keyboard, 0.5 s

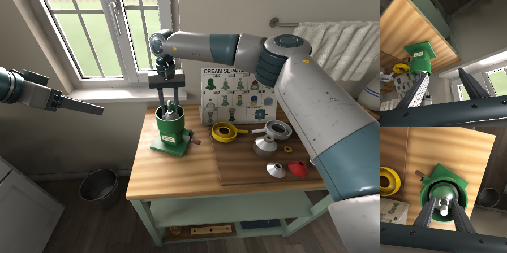R -84 390 537, 0 100 0, -99 0 -12, 42. L -312 273 395, 29 71 64, -91 0 41, 80. Base. Camera 579, 0 67 75, 100 0 0

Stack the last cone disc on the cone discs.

R> r35
